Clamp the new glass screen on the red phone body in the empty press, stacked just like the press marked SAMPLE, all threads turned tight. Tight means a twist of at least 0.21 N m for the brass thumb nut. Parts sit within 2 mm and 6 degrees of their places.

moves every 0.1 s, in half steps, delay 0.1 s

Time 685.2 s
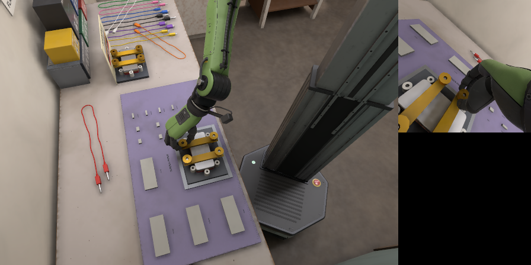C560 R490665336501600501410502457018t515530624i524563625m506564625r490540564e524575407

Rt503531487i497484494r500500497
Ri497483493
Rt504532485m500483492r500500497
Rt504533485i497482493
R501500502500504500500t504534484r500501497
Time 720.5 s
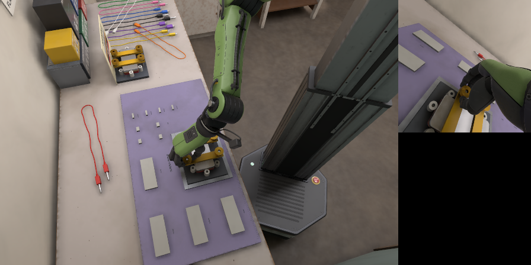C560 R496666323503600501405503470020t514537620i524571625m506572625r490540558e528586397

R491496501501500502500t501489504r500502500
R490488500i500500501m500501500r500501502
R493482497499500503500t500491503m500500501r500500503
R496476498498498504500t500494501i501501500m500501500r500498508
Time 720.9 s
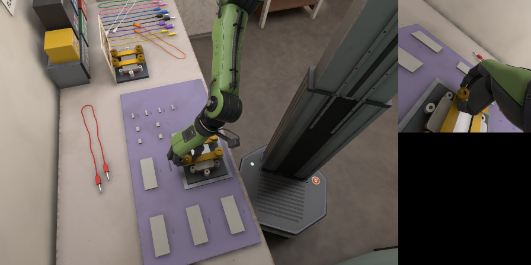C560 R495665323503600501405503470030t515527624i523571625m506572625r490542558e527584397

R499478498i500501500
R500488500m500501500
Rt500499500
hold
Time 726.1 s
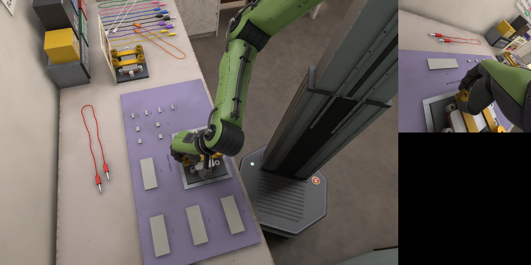C560 R494665322503600499414503551025t512526624i525564625m510569625r490543556e534599379

Rt502497500m497501500r500499505
Rt502501500i499501500r500499505
Rr500499505
hold
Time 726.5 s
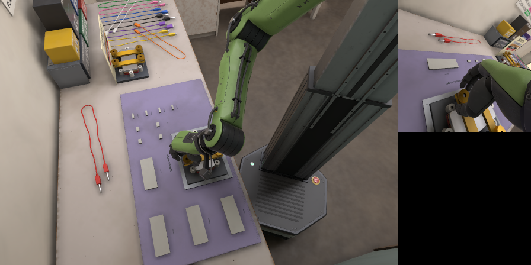C560 R494665322503600499414503551037t514520624i524572625m507573625r490541562e534599379

hold
R501496502497476499500
R502494503497454499500m499500500
R502494506500442500500
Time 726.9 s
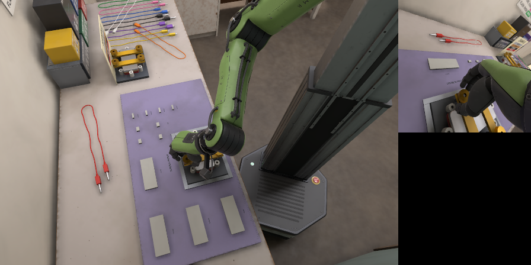C560 R494665322503600499411503546036t515521624i524572625m507573625r490540566e533598381

R501496502500440500500
R502500499498440501500
R502504499498440501500
R502504499498442501500
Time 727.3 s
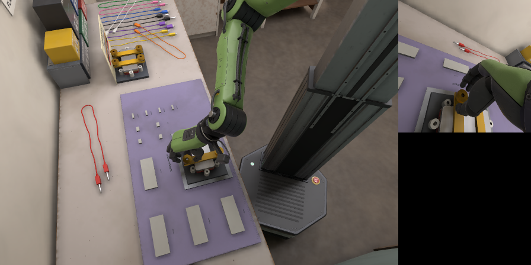C560 R494664323504600500400504505036t515521624i524572625m506573625r490540566e530591391

R502504499499446503500
R503502501499464503500
R501502502500486500500
hold
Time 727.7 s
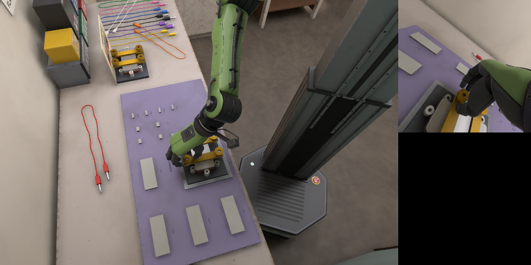C560 R494665323502600501405502470036t515521624i524572625m506573625r490540566e526584397

hold
hold
hold
hold
Rt500503500i500496500m500496500
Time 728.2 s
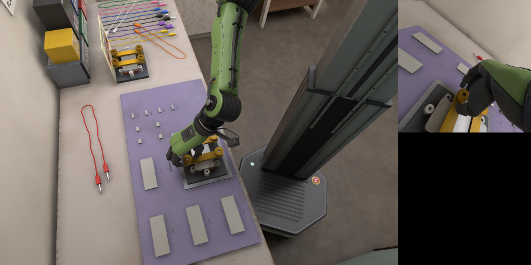C560 R494665323502600501405502469036t515521624i524572625m506573625r490540566e526584397

Rt500504500i500495500m500495500
Rm500495500
Rt500503500i500495500m500495500
Rt500503500i500495500m500495500
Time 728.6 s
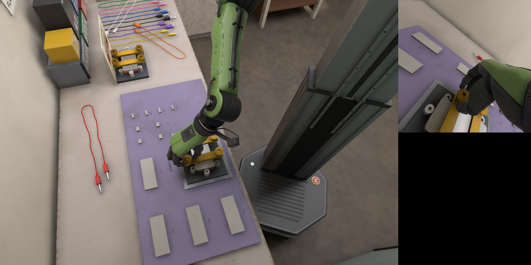C560 R494665323502600501405502469027t515525624i524567625m506568625r490540566e526584397

Rt500503500i500495500m500495500
Rt500503501i499500500m500500499
R502500499t500503500m500501499
Rt501506498i499495498m500495498
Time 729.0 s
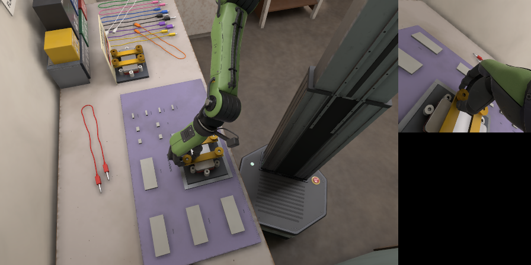C560 R494665323502600501405502469023t515528625i524565626m506566625r490540566e526584397

Rt502522492i498485496m500486495r500500498
Rt504534484i497478492m499479491r500500497
Rt504536483i497479492m499479490
Rm499481491r500500497
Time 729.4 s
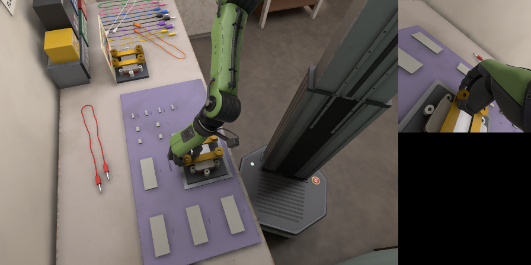C560 R494665323502600501405502469017t515530624i524563625m505563625r490541563e526584397

Rt504536483r500500497
Rt504536482i496480492
Rt504537482i496479492m502483492r500500497
Rt504538481i496479491
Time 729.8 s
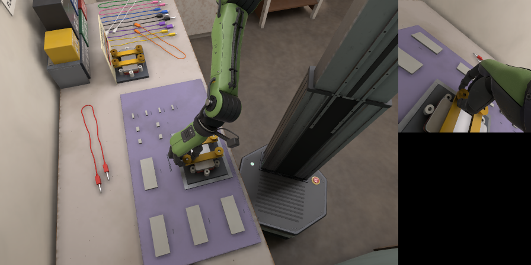C560 R494665323502600501405502469016t515531624i525562625m503561624r490541560e526584397

R500498500500504500500t504538480i495478491r500501497
R501498497499528498500
R501500497501554497500
R500500500501566497500t505539480m500482491r500501499
